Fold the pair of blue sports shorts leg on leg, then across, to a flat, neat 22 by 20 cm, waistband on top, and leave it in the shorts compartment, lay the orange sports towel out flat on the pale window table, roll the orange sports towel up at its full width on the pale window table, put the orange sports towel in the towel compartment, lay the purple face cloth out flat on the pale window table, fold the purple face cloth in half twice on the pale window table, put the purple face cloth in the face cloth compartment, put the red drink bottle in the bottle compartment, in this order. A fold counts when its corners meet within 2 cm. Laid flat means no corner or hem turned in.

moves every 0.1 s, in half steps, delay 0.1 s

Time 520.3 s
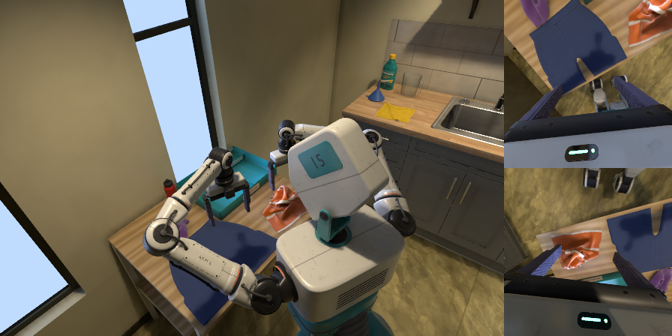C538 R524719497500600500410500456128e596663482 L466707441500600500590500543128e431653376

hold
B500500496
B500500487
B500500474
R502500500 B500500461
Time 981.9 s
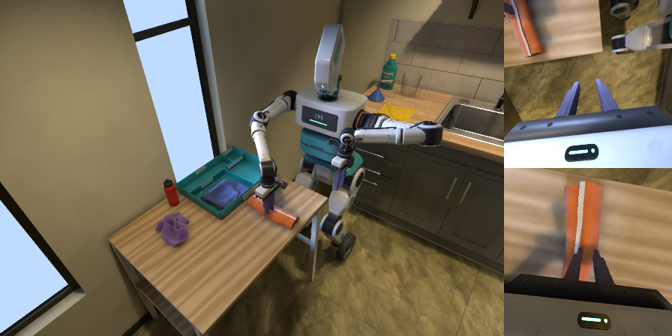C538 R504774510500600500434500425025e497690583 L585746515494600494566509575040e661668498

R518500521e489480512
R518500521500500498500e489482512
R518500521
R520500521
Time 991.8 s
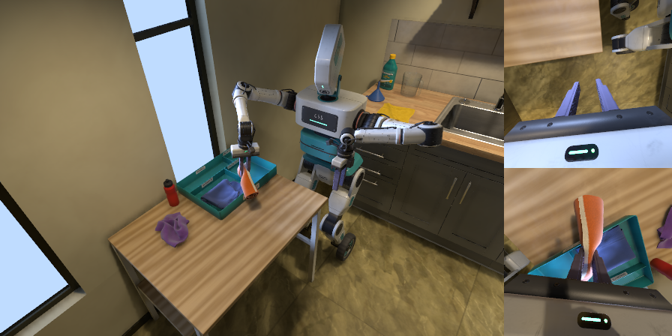C538 R474742543490599499402490482019e478664617 L585746515494600494566509575040e661668498

R454500532499526504500
R452498532501526504500
R451498534501526504500e495494523
R453500534499526504500e494494525
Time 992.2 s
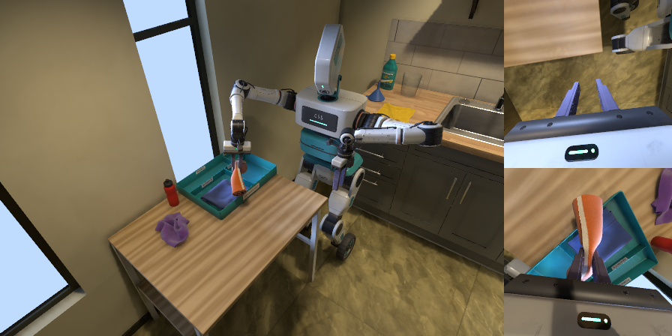C538 R464742550487599501401487501019e475664624 L585746515494600494566509575040e661668498

R453500536499526504500
R453500536501526504500
R453500536501526504500
R453500536501526502500
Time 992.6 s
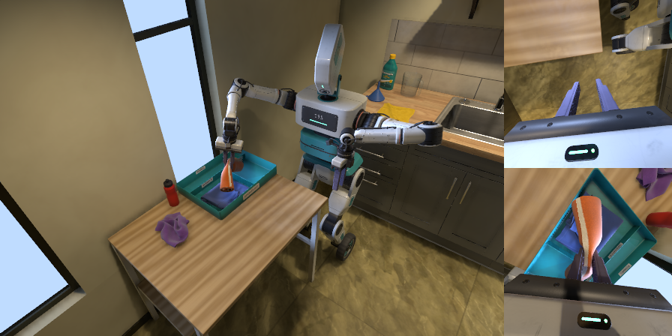C538 R453742559485599503403485521019e474664629 L585746515494600494566509575040e661668498

R452500538501524502500
R452502538501524502500e489518522
R452500538501524504500
R452502538501526504500
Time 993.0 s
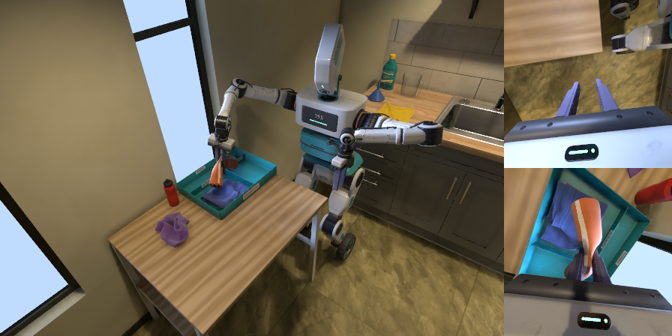C538 R442742567484599507409483538019e472666634 L585746515494600494566509575040e661668498

R454502539501526502500
R454502539501524502500
R452502540501520504500
R451502542501518502500e492520517
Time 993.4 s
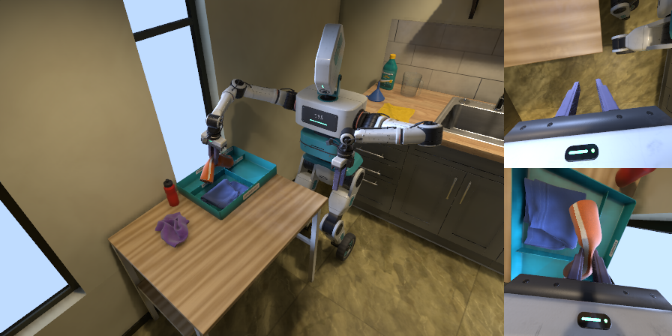C538 R432743576484598511418481554019e471668637 L585746515494600494566509575040e661668498

R454504541501516502500e492524517
R456508541501516502500e494516515
R459516536501512502500e496512509
R464522531501508502500
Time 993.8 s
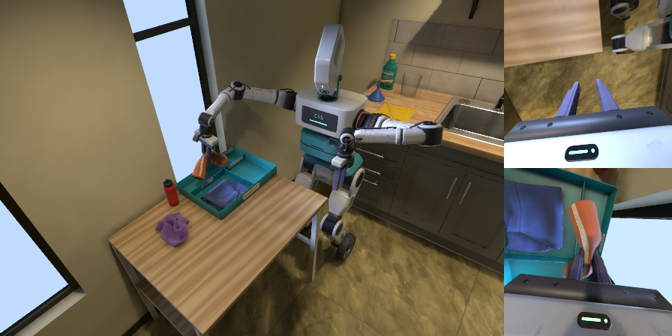C538 R422744585484598513425479563019e469672641 L585746515494600494566509575040e661668498

R479516518
R495504505500502500500
hold
hold
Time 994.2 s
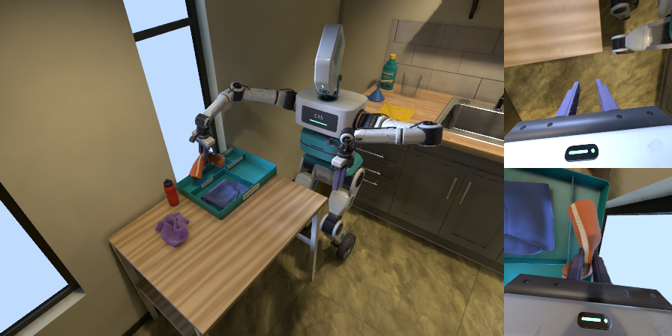C538 R418747588484598514427479565019e468674642 L585746515494600494566509575040e661668498

hold
hold
hold
hold
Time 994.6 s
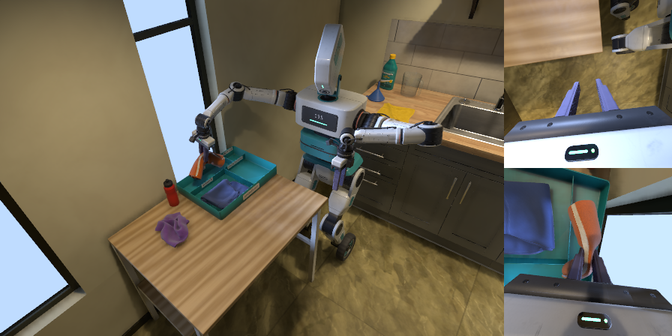C538 R418747588484598514427479565019e468674642 L585746515494600494566509575040e661668498

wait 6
R490502508501502504500
R482504514504502507500
R482506514506500508500
R485510513506500508500
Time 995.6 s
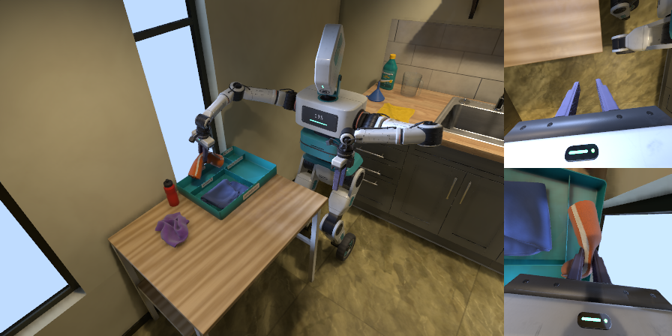C538 R416747590482597516428476565019e468674642 L585746515494600494566509575040e661668498

R490514510504500507500e496512501
R492520508503500505500e495516503
R495524505503500503500e496516499
R498524501
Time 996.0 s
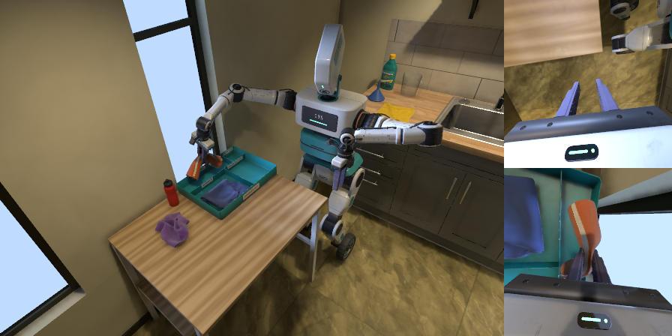C538 R414751592478595519429470564019e468677642 L585746515494600494566509575040e661668498

R498524500
R500524498
R500522498
R500522498
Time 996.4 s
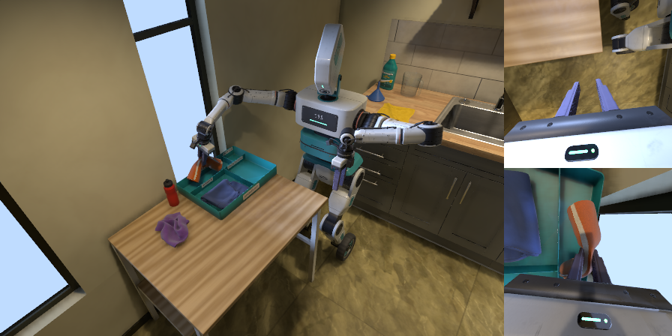C538 R413756592477595520429469563019e467679642 L585746515494600494566509575040e661668498

R502524499498500500500
R503524497
R503522495497500497500
R506520493497502497500
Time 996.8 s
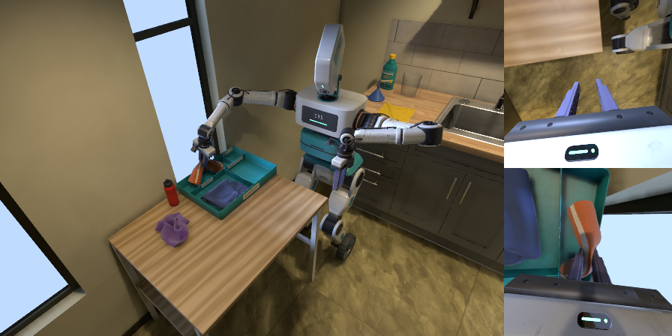C538 R414761591478595519429470563019e467681641 L585746515494600494566509575040e661668498

R503512497
hold
R500500500500500500500
hold
hold
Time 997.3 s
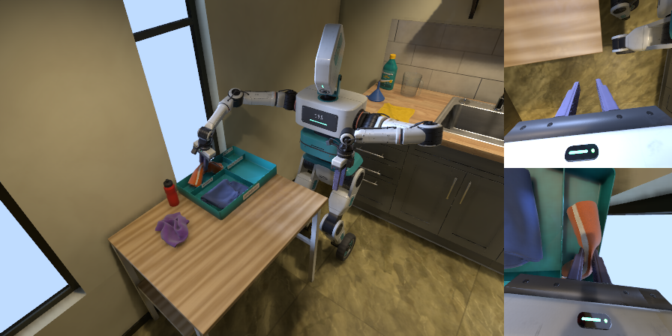C538 R414764590479596518428472564019e467683641 L585746515494600494566509575040e661668498

R499506496499500498500
R498514491
R498518489499500498500
R500518490497500497500
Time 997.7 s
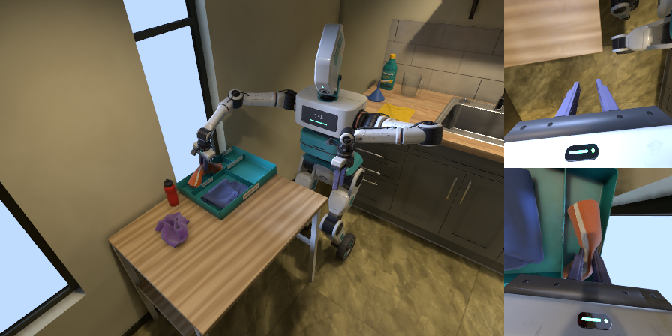C538 R414767589481597517428474564019e466684640 L585746515494600494566509575040e661668498

R502518490497500497500
R504520493497500497500
R503520495497500495500
R505518497497500495500
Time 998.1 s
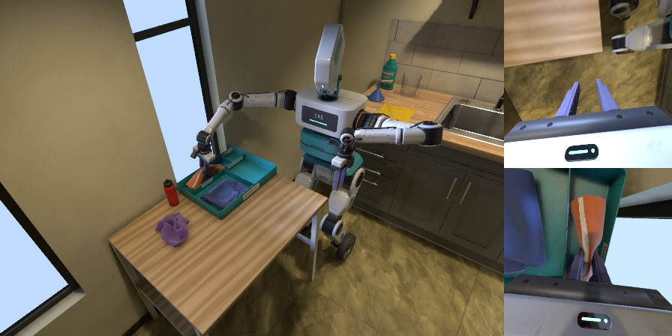C538 R415771587483597515427477564019e466686638 L585746515494600494566509575040e661668498

R508516502497500497500
R510516509
R510516510
R506514510
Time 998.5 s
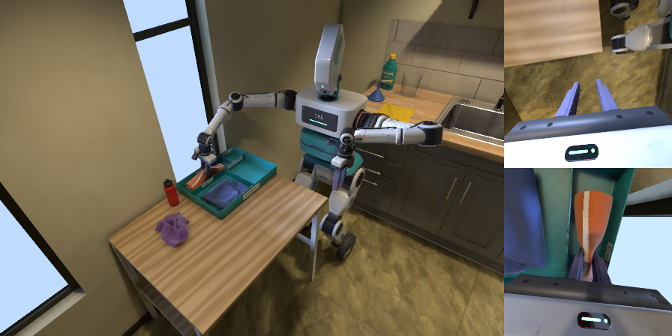C538 R416775588485598513426480565019e466688639 L585746515494600494566509575040e661668498

R502508509
R501504504
hold
hold
hold
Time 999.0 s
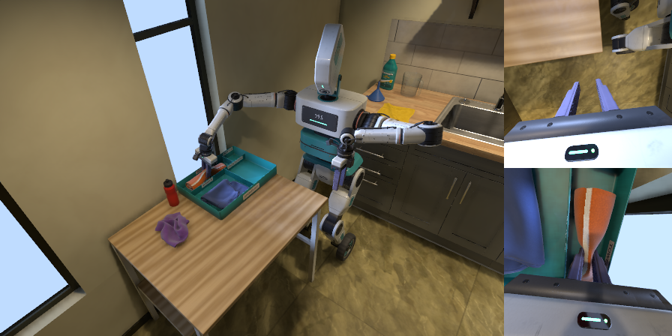C538 R417776590485598513426480565019e466688641 L585746515494600494566509575040e661668498

R500502500500500500515
R498502500502502500529
R498502501
R498500501500500500535
R497500503
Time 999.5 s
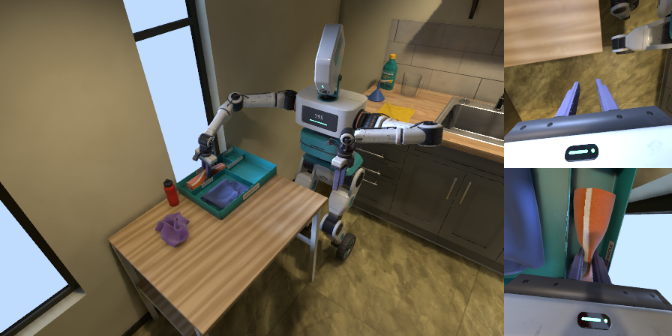C538 R417776590485598514427479565025e466688640 L585746515494600494566509575040e661668498

R498498501500500502523
R500492500
R500486500500500500504
R500482500
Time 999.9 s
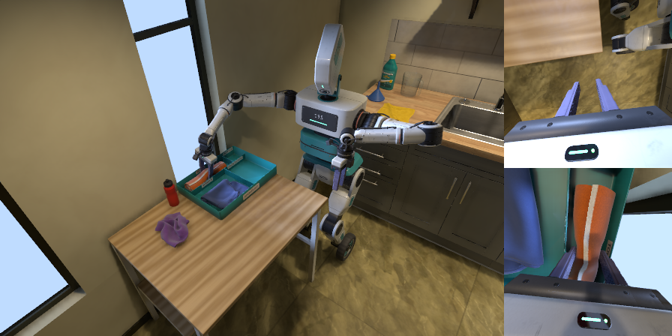C538 R416775590484598514427478565062e466688641 L585746515494600494566509575040e661668498

R500480500500500500512
R500476498
R499472498500500500513
R500468498
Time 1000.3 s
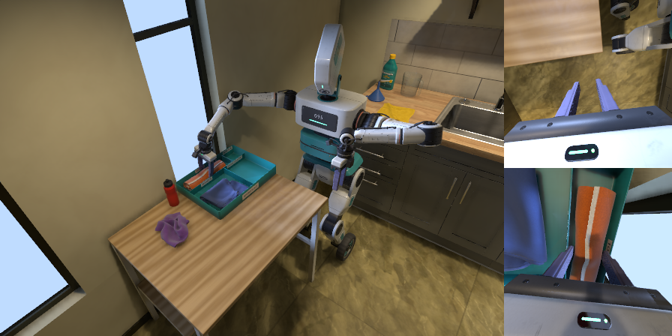C538 R416771590484598515427479565075e466686642 L585746515494600494566509575040e661668498

R505466495498500500512
R508464494
R510464492
R512460491
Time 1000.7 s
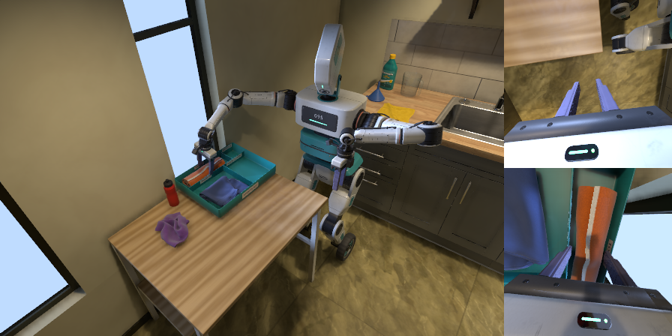C538 R417765589482597515427476565080e466684642 L585746515494600494566509575040e661668498

R515454489497500495505e505476503
R517448490497496495500
R525444489497492493490
R535440490496488493500
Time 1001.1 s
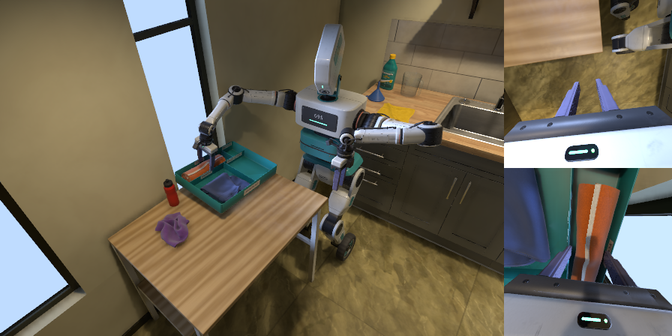C538 R420755587482597515426476563080e467679642 L585746515494600494566509575040e661668498

R543442490496484493490
R553464492497478493485
R561476492497474493483
R569480493497472493500
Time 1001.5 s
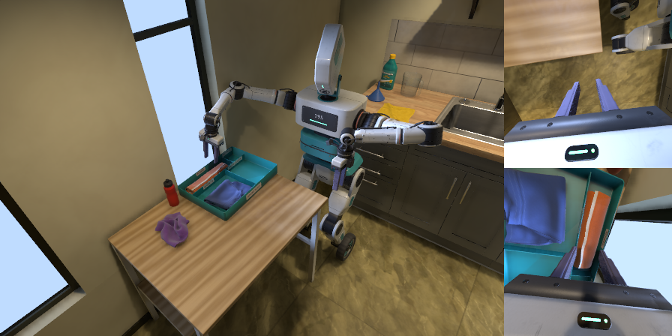C538 R430744585484598510417481552046e468675647 L585746515494600494566509575040e661668498

R577486495499470494495
R579492496499470496500
R579496498499470494500e505494524
R578498502499468494500e505494524
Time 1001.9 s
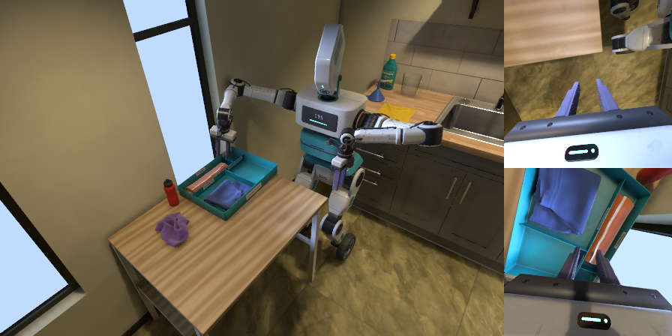C538 R447741584485599505406484531040e469674654 L585746515494600494566509575040e661668498

R573500503499470494500
R545500502499482496500
hold
hold
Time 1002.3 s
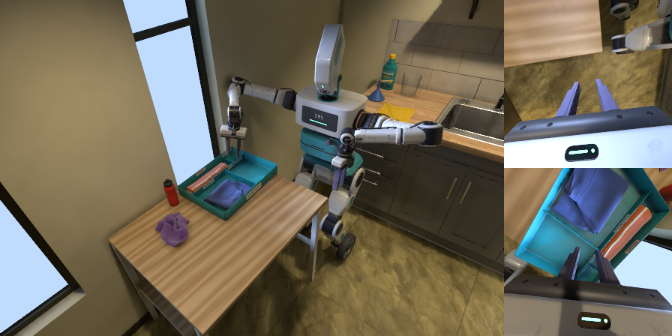C538 R459741584487599501402487514040e470673658 L585746515494600494566509575040e661668498

hold
R523500489497506497500 L487498503
R547500476491510494503 L474496506
R553500473489512493500 L467496509e455472498
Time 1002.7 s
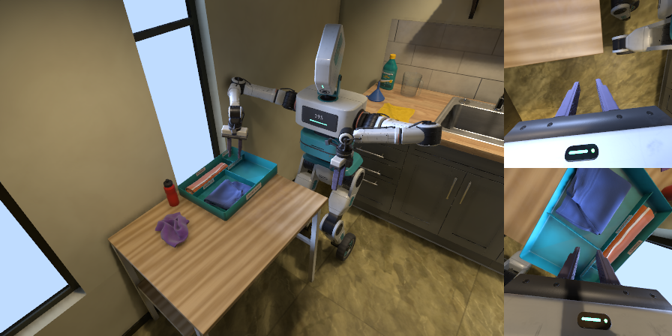C538 R463741582489599500402489518040e470673658 L583745516494600494566509575040e659667498

R553498475489512495500 L467496509
R553498473489510495500 L468494507498500500500
R555498474489510493500 L469496509500500500503
R553500473489510493500 L467496509500500500503
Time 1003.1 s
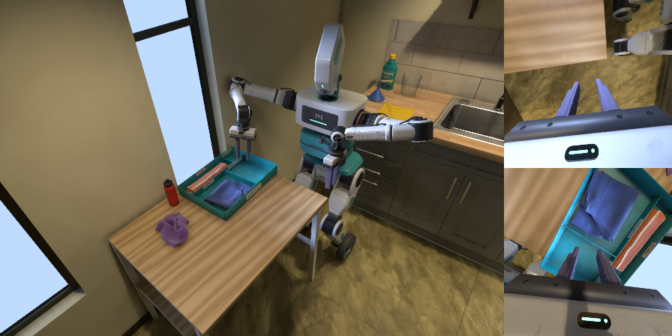C538 R475741576492599492404495527043e469673656 L576744518495600493566509575040e650662497

R553500473489510493500e503490488 L468496507500500500503
R553500473493510496500 L468496507500500500503
R553498473494510499500 L470496507
R553500473496510499500 L470496507
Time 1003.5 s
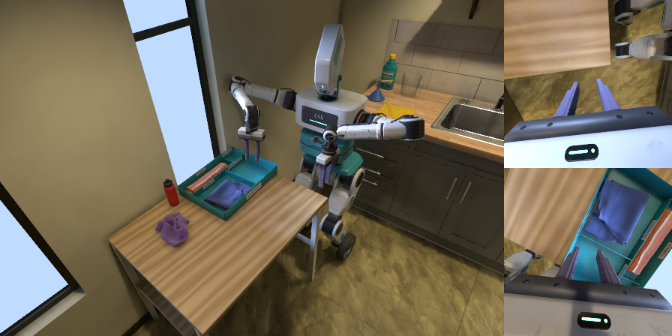C538 R487741570494599486406499534043e470670653 L569743519495600493566509575043e641660497

R553500473498508500500 L467496509
R553500473498508500500 L467496509e468486505
R551500473498508500500 L468496507
R551500473498508500500 L468494507
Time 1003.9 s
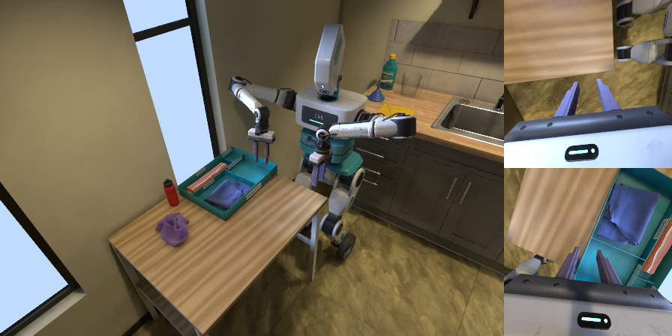C538 R498741564493599485409500541043e471667643 L562743521495600493566509575043e633657498

R549500474500508498500 L472496508
R530500484500504498500 L483498504
R509500496e505492495
hold
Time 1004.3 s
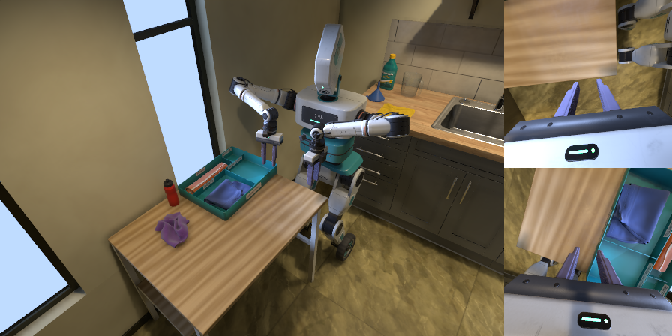C538 R507741560493599485411500545043e473664634 L557742522495600493566508575043e627656499

hold
R500500500 L500500500
B500500503
B500500508
L500500500 B500500513
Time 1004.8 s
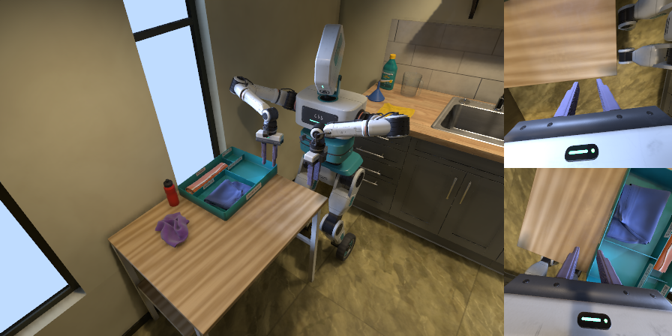C538 R507741560493599485410501545043e473663634 L557742522495600493566509575043e628656499

B500500518
B500500524
B500500529
R500500498 B500500534
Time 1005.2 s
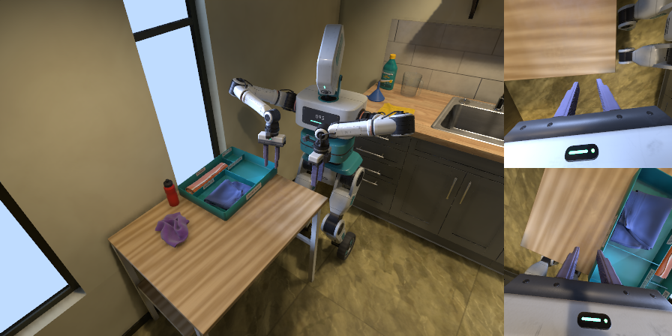C538 R510741555494599485408501540043e472663627 L562742520495600493562509578043e634656501

B500500539
L502500499 B500500544
B500500548
B500500553
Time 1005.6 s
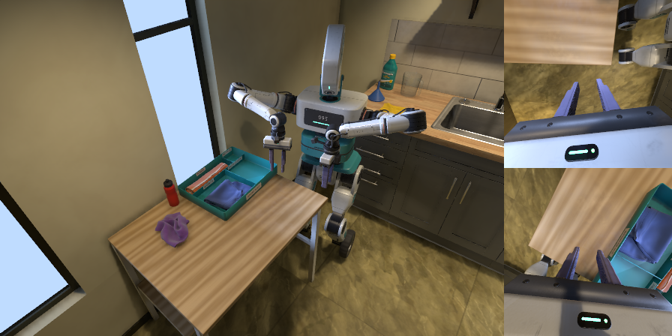C538 R518741545496599484404501528043e472663612 L574742517496600492552509585043e648657506

B500500557
B500500561
B500500564
R502500500 B500500567
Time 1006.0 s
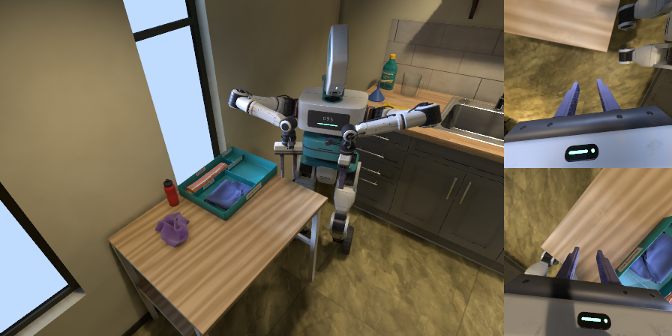C538 R531741532499599484401501511043e474663590 L592742514497600492536509593043e666657516

B500500570
B500500574
B500500576
B500500578
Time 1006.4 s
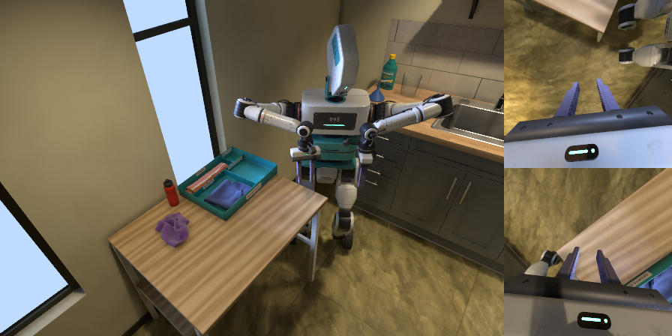C538 R551741520502599484401501489043e483663564 L614742516499600491515509598043e686657534

B500500580
B500500582
L502500500500498500500 B500500583
B500500583
